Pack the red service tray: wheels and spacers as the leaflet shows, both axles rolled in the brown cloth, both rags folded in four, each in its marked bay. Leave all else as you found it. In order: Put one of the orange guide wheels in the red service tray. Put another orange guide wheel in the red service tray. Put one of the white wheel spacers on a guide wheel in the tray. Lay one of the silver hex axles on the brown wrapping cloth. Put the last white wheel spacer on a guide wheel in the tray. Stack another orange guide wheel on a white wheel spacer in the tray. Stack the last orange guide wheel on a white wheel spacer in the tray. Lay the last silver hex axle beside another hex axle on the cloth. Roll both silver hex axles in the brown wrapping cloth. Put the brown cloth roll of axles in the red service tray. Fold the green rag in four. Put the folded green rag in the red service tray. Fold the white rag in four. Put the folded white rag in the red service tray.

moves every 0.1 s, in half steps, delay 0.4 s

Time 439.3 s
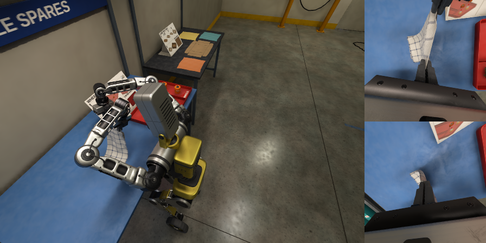C547 R381695429490598485560518578002e451653469 L406695410467595503560518578003e401653341

R535468546498522507500 L519468528500522507500
R535468546499524508500 L519466528500522507500
R535468546499524508500 L518468529500522507500
R535468546499524508500 L518468529502524506500
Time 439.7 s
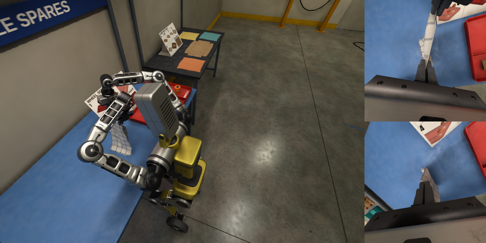C547 R388684437481597484570524567002e460648475 L409684415463593509571522567003e406647343

R535468546499524508500 L518468529503524508500
R537470545500522507500 L518466529503522508500
R537470545500522507500 L516466531502522506500
R537470545500524507500 L516468531504522505500
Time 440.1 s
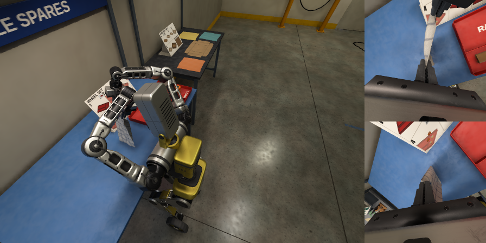C547 R396677447472595487579530554002e473645482 L413677422460590516580526554003e409645347

R537468545500524507500 L517468532505524506500
R537470545502524509500 L517468532505524506500
R538474546502524509500e539514521 L516472533503524508500
R539484551500524507500e535524526 L516480538504522505500
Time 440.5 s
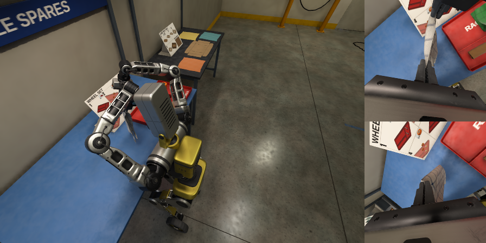C547 R404670456465593491584536540002e484645487 L417670428459588524587529540003e412643351

R539492554499524506500e532530528 L519488544505524504500
R540496555499524506500e535530526 L517496545506524505500
R541500554501524504500e538528524 L517500545506524505500
R541502554501524504500e532534526 L518500547505524504500
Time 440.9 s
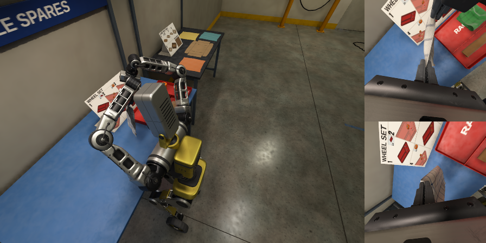C547 R412663465458591498588542525002e494646491 L420664436461585534591533524003e415642354

R543502555502524506500e531536524 L518498549505524504500
R543504555502524506500 L516500551505524504500
R541502554501524504500 L518500549507524502500
R541502554501524504500e522536519 L518500549507524502500
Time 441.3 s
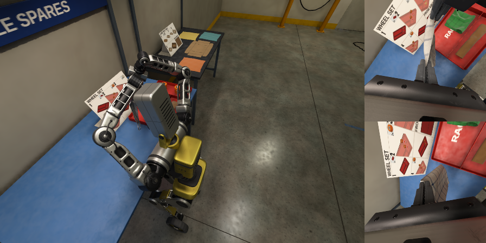C547 R421663476454589504588546509002e502653496 L424663446465583544593535509003e416643359

R541502554502524506500 L516500551507524502500
R543502553502524506500 L516500551507524502500
R545500551502524506500 L518500549507524502500
R542502551504524505500e519534511 L516500551507524502500
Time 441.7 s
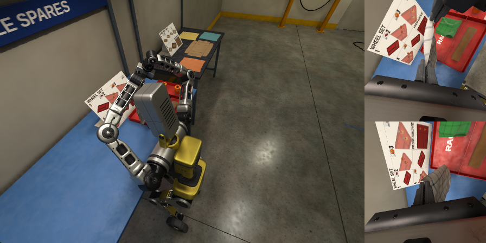C547 R430663487451586512586550494002e509660501 L429663457472580553593537493003e417646365

R541504549502524503500 L516500551507524500500
R532502541501518502500 L512500541506520501500
R524500527501514502500 L508498527504512502500
R512500516 L504498512503506500500
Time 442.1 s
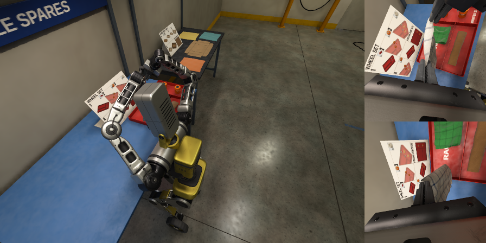C547 R440663498449583522581555481002e514668504 L433663468481577561589539478003e419649372

hold
L496500498
hold
hold
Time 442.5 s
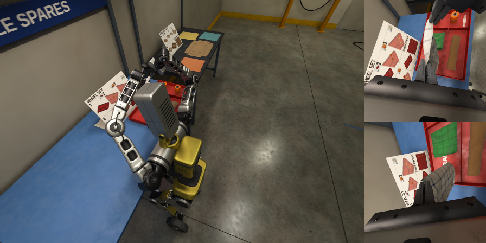C547 R446663505450582528577557472002e517673505 L436663476489575565585541468003e421652378

hold
hold
hold
hold
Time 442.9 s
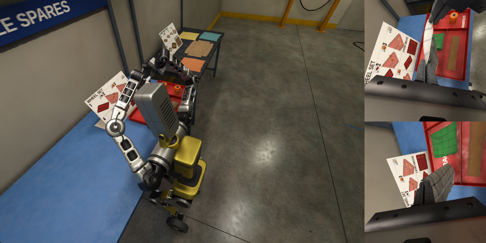C547 R446663505450582528577557471002e517673505 L436663476489575566585541468003e421652378

hold
hold
hold
hold
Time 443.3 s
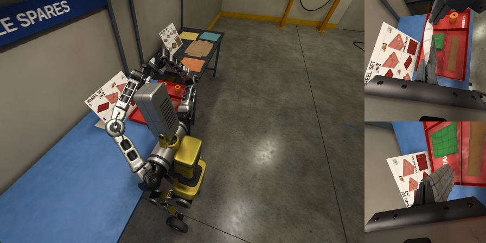C547 R446663505450582528577557471002e517673505 L436663476489575566585541468003e421652378

hold
hold
hold
hold
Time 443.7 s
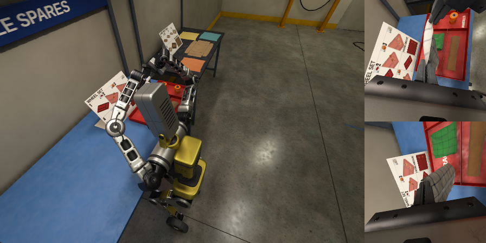C547 R446663505450582528577557471002e517673505 L436663476489575566585541468003e421652378

hold
hold
hold
hold
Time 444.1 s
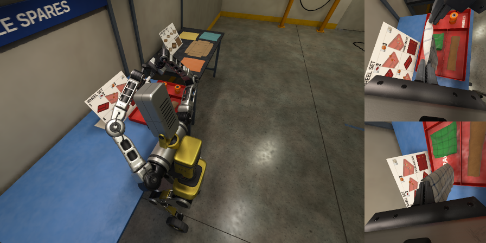C547 R446663505450582528577557471002e517673505 L436663476489575566585541468003e421652378

hold
hold
hold
hold
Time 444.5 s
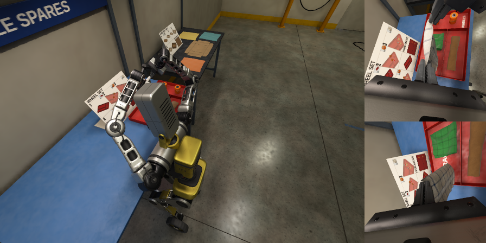C547 R446663505450582528577557471002e517673505 L436663476489575566585541468003e421652378

R504510502502502499500 L498506497
R508520504502502496500 L501516494500498497500
R512530503501502494500 L506526495
R513536500 L508534497
R513538500499502496500 L508536497499498498500
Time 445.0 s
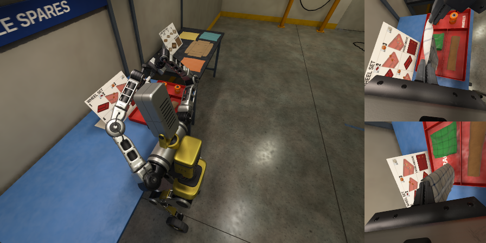C547 R446663505450582528577557471002e517673505 L436663476489575566585541468003e421652378

R510538503498502494500 L504536499
R499536506500500493500 L496536501
R487536510500500493500 L485534504500500497500
R479534511 L476532506
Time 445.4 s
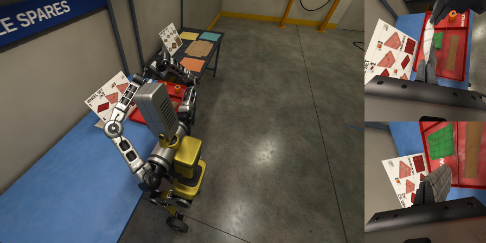C547 R448669505452583529578555471002e519677506 L438669476490574566586540468003e418654377

R476532511499502496500 L470530508
R474530512 L470530508498498501500
R473528514498500497500 L468528507
R473528514498500497500 L468528507
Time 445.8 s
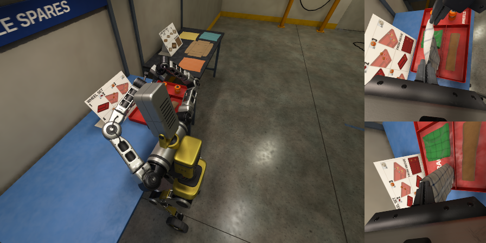C547 R447677506455585527580552471002e520681507 L437677477491575566586539468003e416657377

R471528515499500496500 L466528508501500502500
R470528513499500496500 L466528508
R470528513 L466526508
R473528514499500498500 L468526507
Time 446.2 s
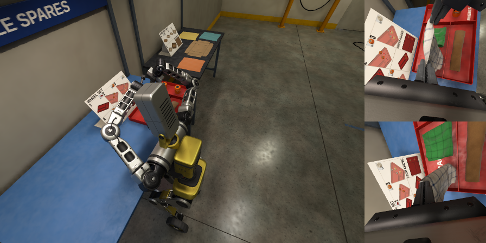C547 R442683508457587526581549470002e519682507 L431683479490575566586539468003e413660377

R473528514498500497500 L469528509501498502500
R471530515 L467528510
R471530515500500497500 L466528508498498501500
R473528514 L468528507
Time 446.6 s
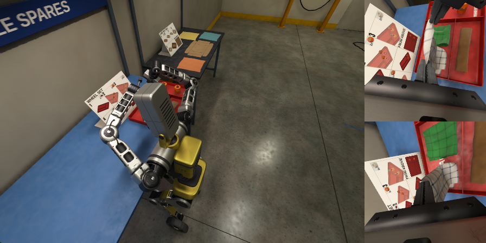C547 R435689510459588525582548469002e516682508 L424688481490574566586540468003e410664378

R473528514 L468528507
R471530515499500498500 L468528507500498503500
R471530515 L468530507
R473530514 L469528509
